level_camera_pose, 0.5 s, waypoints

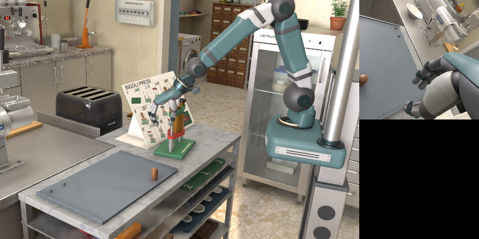R -34 471 1313, 0 100 0, -100 0 -8, 35, tips 15 22 124, 24 71 125, 6 72 125. Base. Camera 670, 2 33 94, 100 -6 0
R491618578500600500400500492035t500500500i500500500m500500500 B500500500

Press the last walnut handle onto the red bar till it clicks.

R486647554500600500403500475035i500501500m500501500
